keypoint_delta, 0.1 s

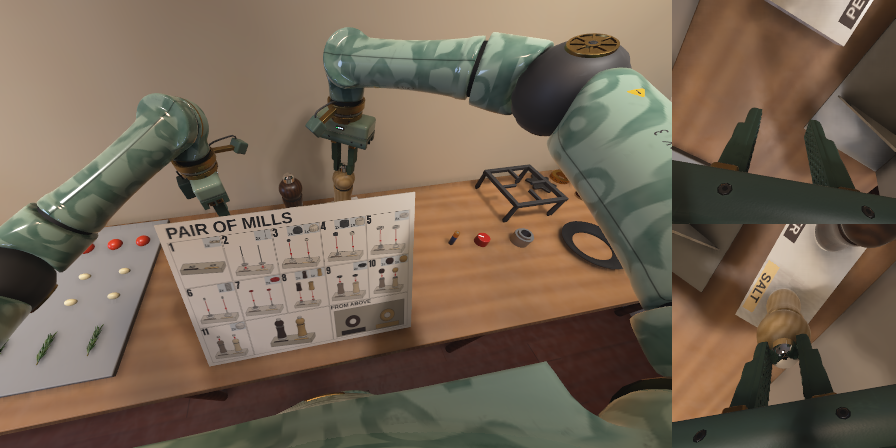R 19 340 452, 0 100 1, -89 0 45, 24. L -249 394 354, 1 100 0, 52 0 -85, 41. Base. Head -9 51. Camera 545, 0 77 63, 100 0 0

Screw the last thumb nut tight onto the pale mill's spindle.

R500499501474501504525501494 L500500500501500500501500500 E500500
